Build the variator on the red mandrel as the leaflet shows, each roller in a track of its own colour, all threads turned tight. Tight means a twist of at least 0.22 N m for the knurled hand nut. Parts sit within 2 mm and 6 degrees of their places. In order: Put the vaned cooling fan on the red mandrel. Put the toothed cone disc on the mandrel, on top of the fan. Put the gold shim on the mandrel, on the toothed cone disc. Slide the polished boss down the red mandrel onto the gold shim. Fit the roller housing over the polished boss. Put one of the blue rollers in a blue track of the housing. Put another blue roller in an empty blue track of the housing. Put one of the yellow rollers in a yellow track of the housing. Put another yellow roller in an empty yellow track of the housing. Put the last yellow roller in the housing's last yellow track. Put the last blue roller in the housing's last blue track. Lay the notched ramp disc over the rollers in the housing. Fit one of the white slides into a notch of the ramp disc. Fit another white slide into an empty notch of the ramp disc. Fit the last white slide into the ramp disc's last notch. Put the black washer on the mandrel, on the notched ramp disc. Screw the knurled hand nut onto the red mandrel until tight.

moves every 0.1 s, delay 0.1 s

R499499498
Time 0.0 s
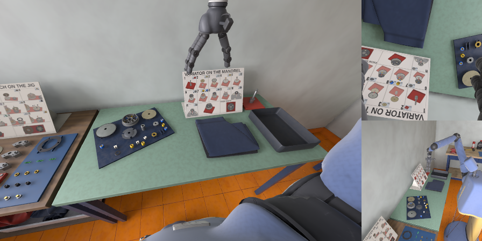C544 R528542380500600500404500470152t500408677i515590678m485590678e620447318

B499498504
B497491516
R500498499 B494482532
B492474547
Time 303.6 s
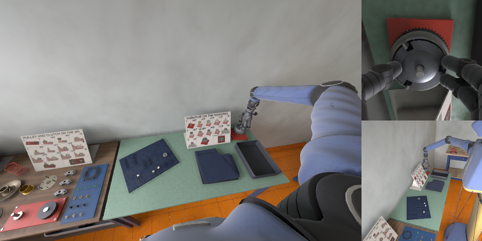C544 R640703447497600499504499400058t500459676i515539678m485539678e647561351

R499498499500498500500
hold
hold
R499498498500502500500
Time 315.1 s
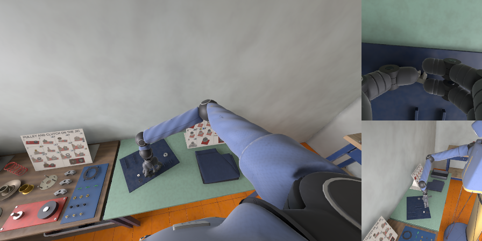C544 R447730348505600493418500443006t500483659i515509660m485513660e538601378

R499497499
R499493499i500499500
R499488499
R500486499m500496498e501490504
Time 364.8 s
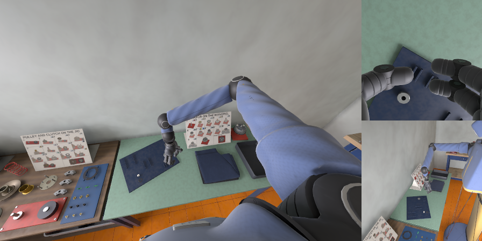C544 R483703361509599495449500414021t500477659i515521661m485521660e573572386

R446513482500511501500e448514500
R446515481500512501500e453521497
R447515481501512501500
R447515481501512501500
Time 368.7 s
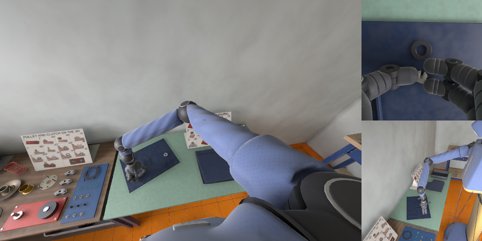C544 R419730340504600492414500449006t500484660i515511660m485514661e510599372

Rt500502498i500500499m500498498
Rt500504498m500497499
Ri500502499
R500497499
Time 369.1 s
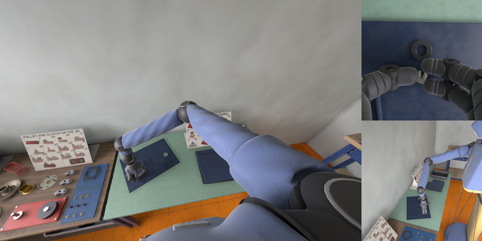C544 R419730340504600492414500449005t500484659i515509659m485514660e510599372

R499493499m500496499
R499489499
R499486499
R500488499
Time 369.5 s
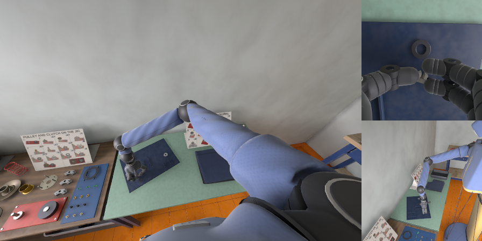C544 R419727340504600492414500449005t500484659i515509659m485514661e510598373

hold
hold
hold
R499499499
Ri500498501
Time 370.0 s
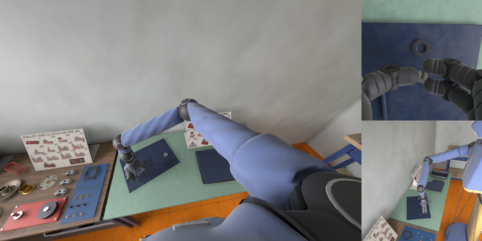C544 R419725340504600492414500449005t500484659i515509659m485514661e511597374

Ri500503502
hold
Ri500503502
Ri500503502
Ri500503502
Ri500503502
Ri500503502
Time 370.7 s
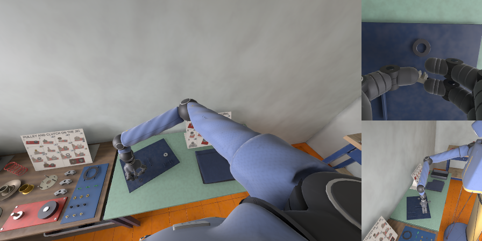C544 R419725340504600492414500449007t500484659i515513662m485514661e511597374

Ri500503502
Ri500503502
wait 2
R504491500
R512483503e510488508
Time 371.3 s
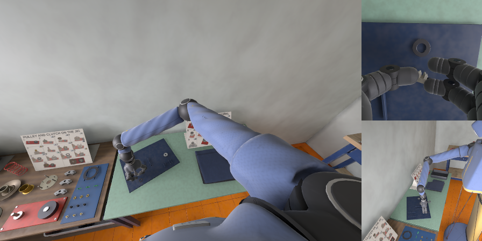C544 R420725340504600492414500449009t500484659i515517665m485514661e511597374

R527481509e526485513
R541485513500501500500e541486516
R550486516501502500500
R552487515
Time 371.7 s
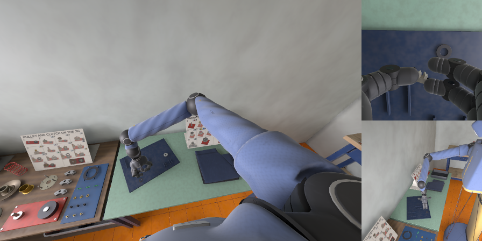C544 R433718344504600493414500449009t500484659i515517665m485514661e521591379

R553486516500501500500
R553486516500501500500
R552486516500501500500e554485507
R552486516501501500500e554483505
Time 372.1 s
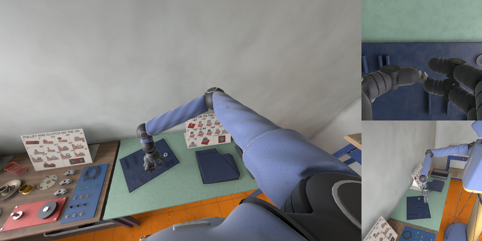C544 R454712351503600494413500451009t500484659i515517665m485514661e544586384

R551486516501501500500e555485502
R552487516500502500500e556485499
R553486517
R553486516500501500500
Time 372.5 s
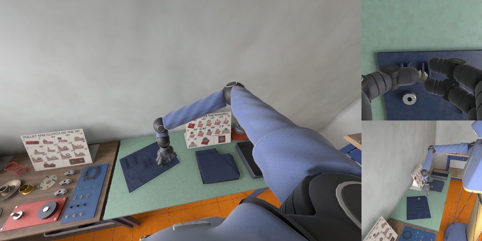C544 R476707358502600495412499453009t500484659i515517665m485514661e567579385

R553486516501501499500
R552487515501501499500e555483490
R552488515501502500500e556484486
R553489515e557484483
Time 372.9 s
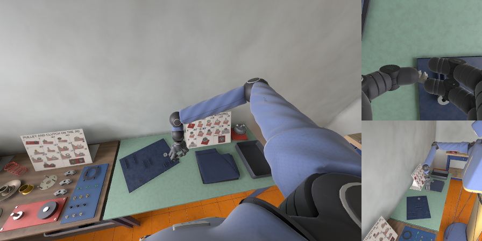C544 R498702366502600496411500454009t500484659i515517665m485514661e591572382

R554490515
R554491514500501500500
R555492514501502500500
R554493513e551489473
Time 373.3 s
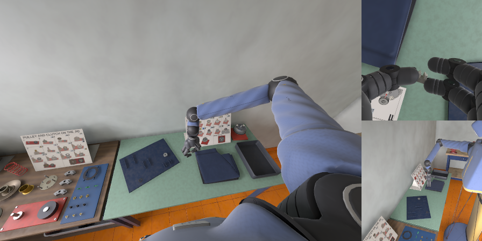C544 R520699372500600497410499456009t500484659i515517665m485514661e614567373

R555494513501501500500e548489471
R555495512e547490469
R555496511501502500500e545493467
R556497512e543493466
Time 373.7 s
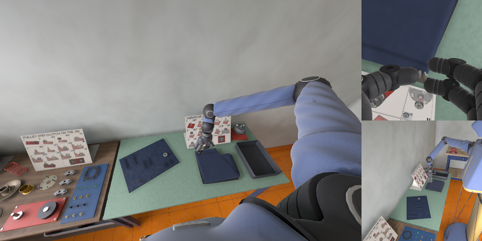C544 R543697378500600498410499457009t500484659i515517665m485514661e635562362

R556498512e540493466
R556497512501501500500
R554497511501502500500
R555497511
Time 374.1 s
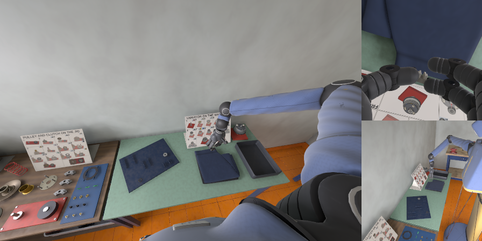C544 R566696384499600499409499459009t500484659i515517665m485514661e651559347

R555497511501502500500
R556497512e526494468
R555497512501501500500e522494471
R554497514501501500500e519497473
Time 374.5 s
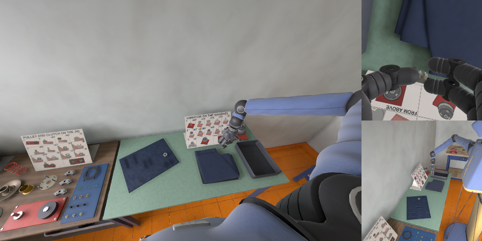C544 R589696390498600499408498461009t500484659i515517665m485514661e664557333

R553498516501502500500e515498478
R551499520
R549500526501501500500
R546501531501502500500
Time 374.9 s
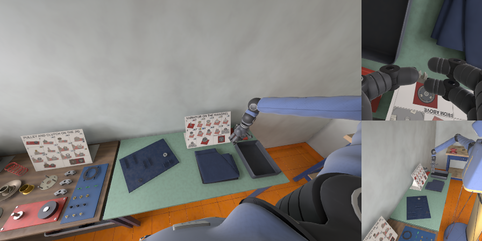C544 R611696399498600500407498463009t500484659i515517665m485514661e670556324

R542502535
R537503539502501499500
R532504543502502500500e485502523
R528504546
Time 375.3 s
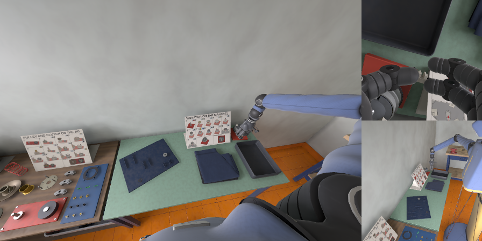C544 R629698414497600501407497464009t500484659i515517665m485514661e669557325

R524503547
R520504543502501499500
R514503534
R510502523
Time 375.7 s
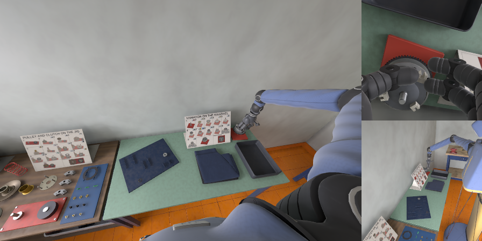C544 R639700433496600502406497466009t500484659i515517665m485514661e661558336

R504499511
hold
R499498499
hold
